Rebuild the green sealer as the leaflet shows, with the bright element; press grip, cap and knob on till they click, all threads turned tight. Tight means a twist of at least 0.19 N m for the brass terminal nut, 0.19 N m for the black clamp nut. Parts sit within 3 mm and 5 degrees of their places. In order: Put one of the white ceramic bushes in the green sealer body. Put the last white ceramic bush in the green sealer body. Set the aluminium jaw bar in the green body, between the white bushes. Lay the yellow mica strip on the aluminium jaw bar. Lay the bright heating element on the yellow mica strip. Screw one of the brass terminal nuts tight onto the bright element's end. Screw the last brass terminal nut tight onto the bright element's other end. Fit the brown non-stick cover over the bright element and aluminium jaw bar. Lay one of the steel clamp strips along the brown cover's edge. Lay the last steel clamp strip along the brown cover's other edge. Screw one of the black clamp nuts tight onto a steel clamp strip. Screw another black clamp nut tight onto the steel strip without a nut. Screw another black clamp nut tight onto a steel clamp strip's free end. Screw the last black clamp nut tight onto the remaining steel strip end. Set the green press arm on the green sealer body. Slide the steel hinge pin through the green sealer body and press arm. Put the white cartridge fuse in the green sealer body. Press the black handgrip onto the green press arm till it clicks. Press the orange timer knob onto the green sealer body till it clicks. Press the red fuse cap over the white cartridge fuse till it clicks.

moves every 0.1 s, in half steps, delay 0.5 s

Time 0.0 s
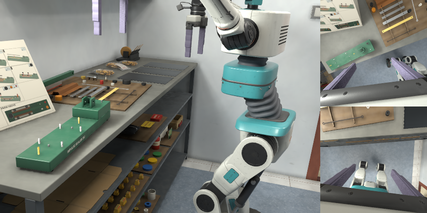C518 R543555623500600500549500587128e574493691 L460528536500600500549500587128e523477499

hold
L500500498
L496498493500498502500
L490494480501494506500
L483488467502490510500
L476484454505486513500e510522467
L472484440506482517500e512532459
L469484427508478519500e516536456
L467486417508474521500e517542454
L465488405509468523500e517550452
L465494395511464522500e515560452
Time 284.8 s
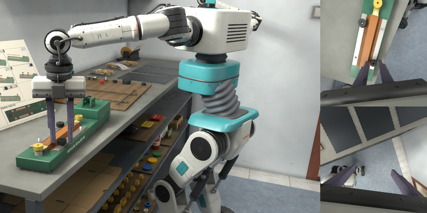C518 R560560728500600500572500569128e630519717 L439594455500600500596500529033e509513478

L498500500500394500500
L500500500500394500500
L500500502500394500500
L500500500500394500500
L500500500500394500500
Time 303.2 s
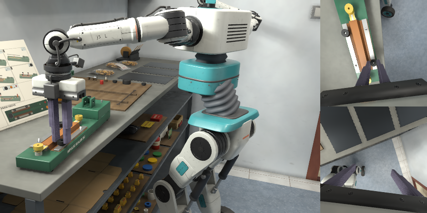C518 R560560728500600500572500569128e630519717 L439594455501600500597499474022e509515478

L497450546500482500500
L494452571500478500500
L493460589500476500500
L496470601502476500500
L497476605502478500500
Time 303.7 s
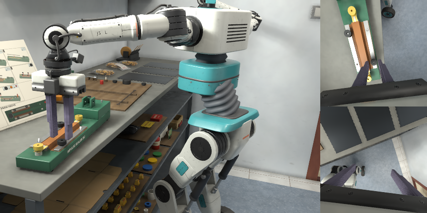C518 R560560728500600500572500569128e630519717 L439589456501600500597499477034e509514478

L499482606502478500504
L501486608502480500500
L504488609502480500500
L506490609502480498500
L507494607502480498500
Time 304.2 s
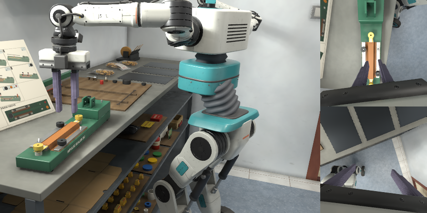C518 R560560728500600500572500569128e630519717 L437578478500600500600500498034e512508479

L510496608502482500500e462506506
L514496607502482500500e456512507
L514496607502480500500
L515498607502480500500
L519500606502482500500
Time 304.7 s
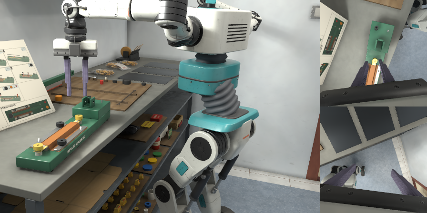C518 R560560728500600500572500569128e630519717 L438575508501600500599499517038e509505480

L521502606502482500500
L523504605502480500500
L523504605502480500500
L525504603502482500500
L527504605502482498500
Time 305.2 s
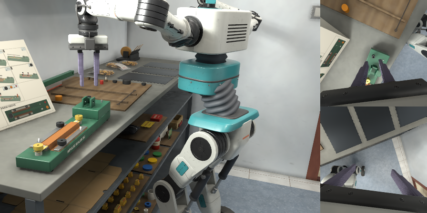C518 R560560728500600500572500569128e630519717 L442574537500600500594500534038e496507483

L527506605500480500500
L529508604500480500500e412570601
L531508604502482500500e428548608
L533506603502482500500e440524606
L535510603502482500500e450500608
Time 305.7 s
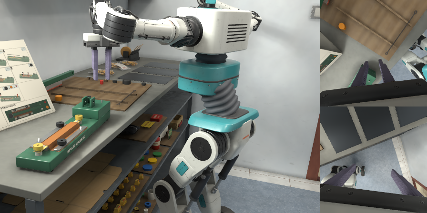C518 R560560728500600500572500569128e630519717 L448575566500600500587500550038e472518493

L535510603500482500500e458482604
L535510601502482500500e469472598
L537512601502480500500e478476602
L537514601502480500500e487490607
L537514601502482500500
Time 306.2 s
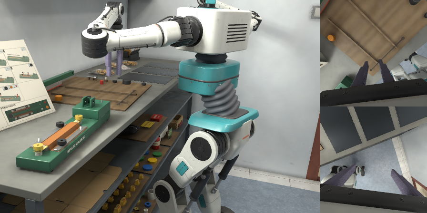C518 R560560728500600500572500569128e630519717 L457577594500600500577500564038e449534521

L539516600502480500500
L540520598502480500500
L538520598504480499500
L538524598504478499500
L538528598502478500500
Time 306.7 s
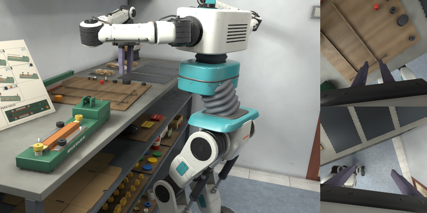C518 R560560728500600500572500569128e630519717 L466580622500600499564501577038e441529551

L537530593502478500500
L533534583502478500500e537508570
L526536566502480500500
L517536544504482499500
L509532523504486499500
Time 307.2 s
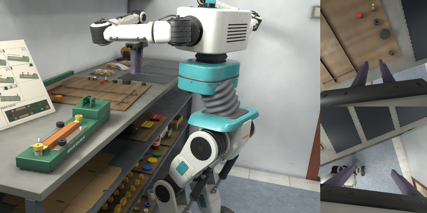C518 R560560728500600500572500569128e630518717 L477586649500600499547501588038e445532579

L502522510
L501512504
hold
hold
hold
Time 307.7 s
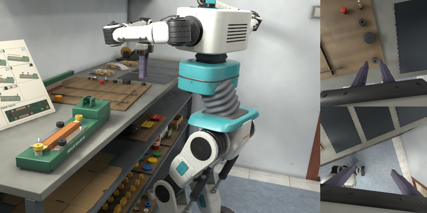C518 R560560728500600500572500569128e630519717 L484595666500600499530501595038e455535598

L504510497
L507522496
L505524497
L502520500
L500514500
L500508500
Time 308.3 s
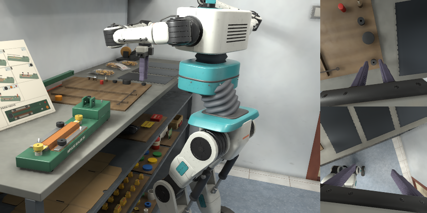C518 R560560728500600500572500569128e630519717 L484597667500600500529500596038e455536598

hold
hold
L500500500500500500463
hold
hold
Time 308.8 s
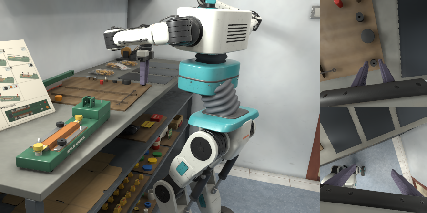C518 R560560728500600500572500569128e630519717 L485602667500600500529500596038e456539598

hold
hold
hold
hold
hold
L498486498500494500500
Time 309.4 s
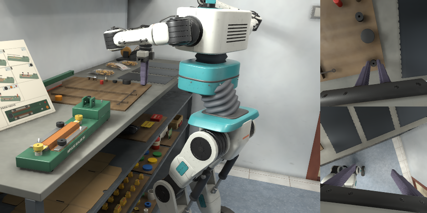C518 R560560728500600500572500569128e630519717 L485602667500600500529500596024e456539598

L494474493500488500500
L485468478500480500500
L476468464500474500500
L464468444500468500500
L456468425498464500500e461486428
L452468414498462498500e460484414
L451468408498462498500
L452470406498464500500
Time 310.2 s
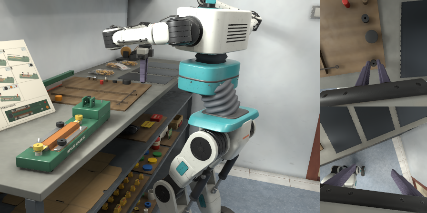C518 R560560728500600500572500569128e630519717 L484598665499600501520499598024e454538596

L456474403498464500500
L459476400498464498500
L461476398498466498500
L463476397498468498500
L465478397498466500500
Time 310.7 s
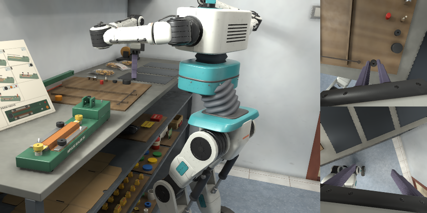C518 R560560728500600500572500569128e630519717 L472589645500600501487499599024e445535575

L468480394498466500500
L472482393498466498500
L474482393498468498500
L476482393498468498500
L478484392500466500500
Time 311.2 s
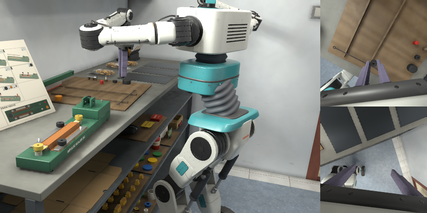C518 R560560728500600500572500569128e630519717 L461582617499600501455499589024e442532546

L480486392500466500500
L482486391498468500500
L484486391498468498500
L486490393498466498500e593482426
L488492392498466500500e598484437
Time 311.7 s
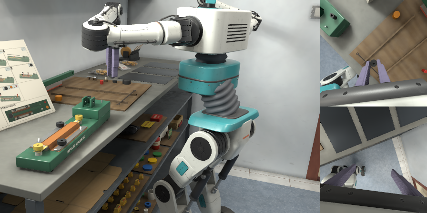C518 R560560728500600500572500569128e630519717 L454577588500600500429499571024e452528515

L490492390498466500500e598490448
L492492389498466500500
L492496389500466500500
L492498389498466500500
L494500389498466500500
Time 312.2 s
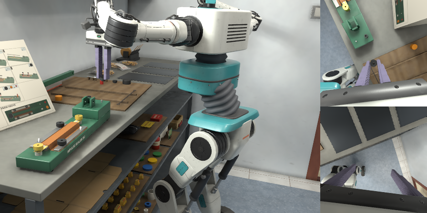C518 R560560728500600500572500569128e630519717 L449573558500600501411500545024e476521490

L494504389498464500500e565502489
L496510391498462500500
L497516394498462498500
L498522398498462498500
L497528407498464500500
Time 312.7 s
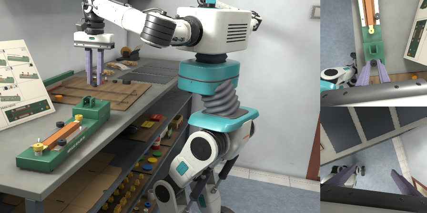C518 R560560728500600500572500569128e630519717 L447572528500600501401499514024e503518479

L497536423498466502500
L498542441498470500500e514510499
L499542464498476500500e504516499
L500538480500482500500
L498528492500488500500
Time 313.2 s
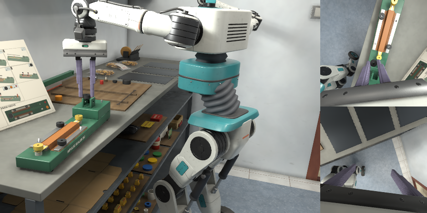C518 R560560728500600500572500569128e630518717 L446575499501600500402501479024e517517477

L500518498
hold
hold
L500500500
hold
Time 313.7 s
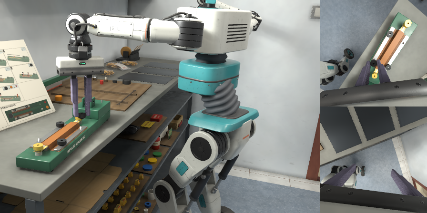C518 R560560728500600500572500569128e630519717 L446586484500600500411500454024e520519477

hold
L498504502
L495508503
L495508503
L496508501
L498510500
L500510500
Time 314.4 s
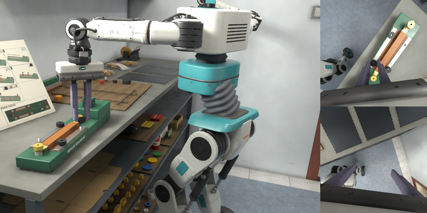C518 R560560728500600500572500569128e630519717 L446588484500600500412500452024e520520477

L500510500
L500512500
L500512500
L500508500
hold
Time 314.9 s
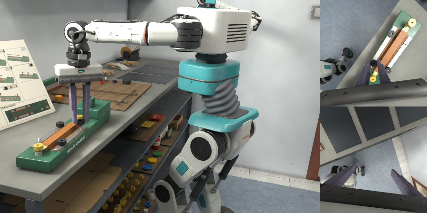C518 R560560728500600500572500569128e630519717 L445591485500600500412501452024e519520477

hold
L500502500500544500500
L500502500500588502500e500506500
L500502500500604500500
L500502500500606500500
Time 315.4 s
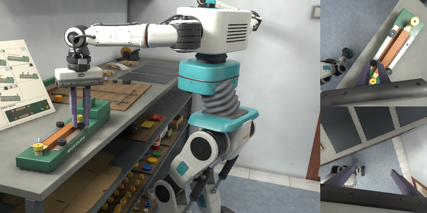C518 R560560728500600500572500569128e630519717 L445593485500600500412500452024e519520477

L500502500500606500500e500504500
L500502500500604500500
L500502500500604500500
L500502500500606500500e502506500
L500502500500606500500
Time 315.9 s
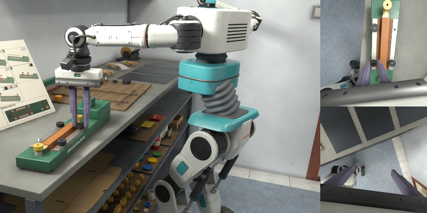C518 R560560728500600500572500569128e630518717 L445593485500600500401500513024e519521477

L500502500502604500500
L500502500500604500500e500502500
L498502500500606500500
L498502502500606500500e500502500
L498502502500604500500
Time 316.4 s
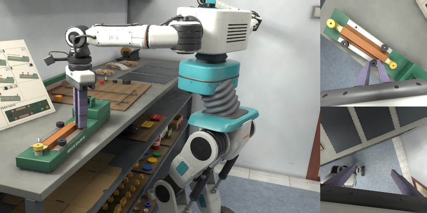C518 R560560728500600500572500569128e630519717 L445593484500600500457500590024e520521477

L498502502500604500500e502504500
L500502502500606500500
L500502502502606500500e502504500
L500502502502606500500
L498502502500606500500
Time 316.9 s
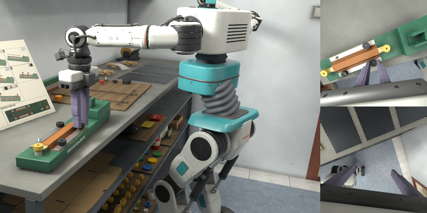C518 R560560728500600500572500569128e630519717 L445593484500600500552500586024e520522477

L500500502500604500500e500504500
L500500502502604500500
L500500502502606500500
L500500502500606500500e500502500
L500500502500604500500
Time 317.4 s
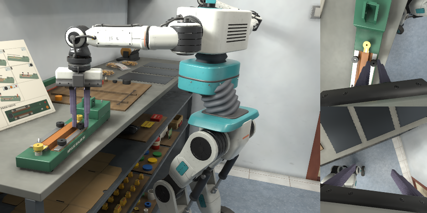C518 R560560728500600500572500569128e630518717 L445593484500600500600500503024e520522477

L500500502500604500500
L500500502500598500510e500502500
L500500502500562500509
L500500502500522498500
hold
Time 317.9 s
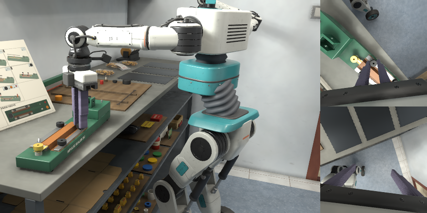C518 R560560728500600500572500569128e630519717 L445593484500600500557500418024e520522477

hold
hold
hold
hold
L500500500500454500500
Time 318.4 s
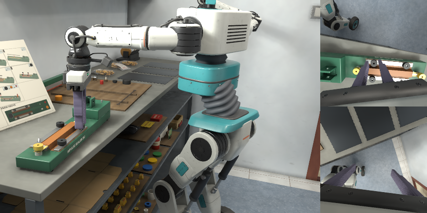C518 R560560728500600500572500569128e629519717 L445593485500600500504500400034e519523477

L500500500500408500500e504502499
L500500500500392500500
L500502498500390500500e502502500
L500500498500390500500
L500500500500390500500
L500500500498390500500e500500500
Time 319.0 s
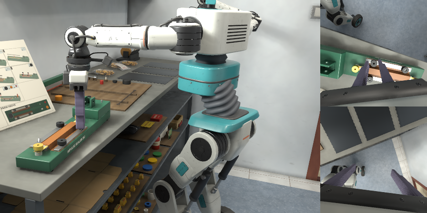C518 R560560728500600500572500569128e629519717 L445593485500600500527500404033e519522477

L500500500498392500500
L500500500500392500500
L500500500500390500500e502502500
L500500500500390500500
L500500500500390500500
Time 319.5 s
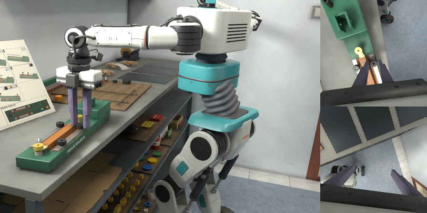C518 R560560728500600500572500569128e630519717 L445594484500600500597500475033e519522477

L500500500500390500500e500498500
L500500502500390500500
L500500500500392500500e502502500
L500500500500392500500
L500500500500390500500
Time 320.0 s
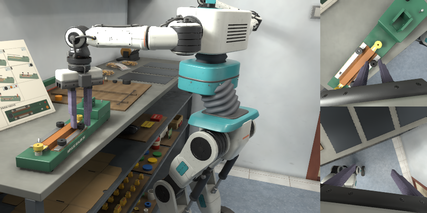C518 R560560728500600500572500569128e630519717 L445594485500600500571500570033e520522477

L500500500500390500500e500500500
L500500500500390500500
L500500500500390500500
L500500502500392500500e502500500
L500500502500392500500
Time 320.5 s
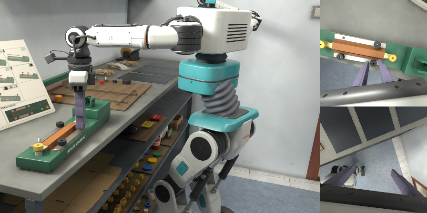C518 R560560728500600500572500569128e630518717 L445594485500600500476500597033e520522477

L500500500500390502500
L498500500500390502500e500502500
L500500500500390500500
L500500500500390500500
L500500500500390500500e498496500
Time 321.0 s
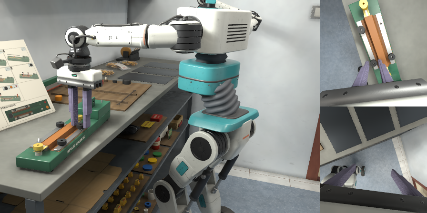C518 R560560728500600500572500569128e630519717 L445593485500600500404501529033e519521477

L500500500500398500467
L500500500500432500500
L500500500500468500500
L500500500500488502500
hold
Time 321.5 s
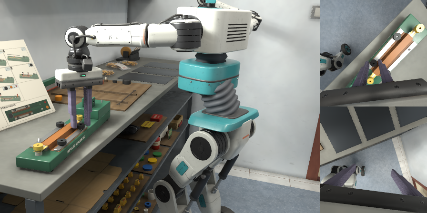C518 R560560728500600500572500569128e630518717 L445594485500600500427500432033e519520477

hold
hold
hold
L500500502500548500500e500506500
L500500502500594500500
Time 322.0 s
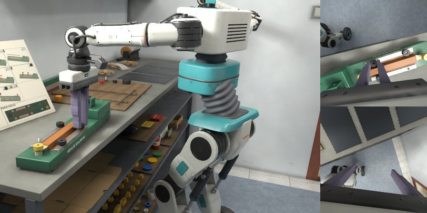C518 R560560728500600500572500569128e630519717 L445594484500600500463500407023e519519477

L500500502500610500500e502506500
L500500500500612500500
L500500500500612500500e500504500
L500500500500610500500
L500500500500610500500e502504500
L500500500500610500500
